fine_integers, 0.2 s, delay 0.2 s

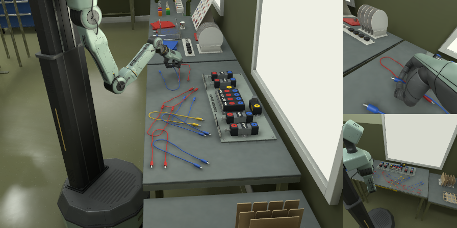R 246 548 42, -21 25 -95, 76 65 1, 0, tips 22 41 128, 25 67 131, 8 53 80, -14 50 71. Base. Camera 1178 -1266 906, -40 76 -51, 89 45 -4
24565,54809,4249,-11819,-25835,-2010,0,2211,4120,12814,2452,6721,13089,835,5304,8026,-1354,4987,7148,0,0,0

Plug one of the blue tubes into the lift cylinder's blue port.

32805,55597,9651,-11503,-28299,-1548,0,2319,5164,12397,2614,5759,12630,835,5404,7726,-1354,5087,6848,-1,0,6
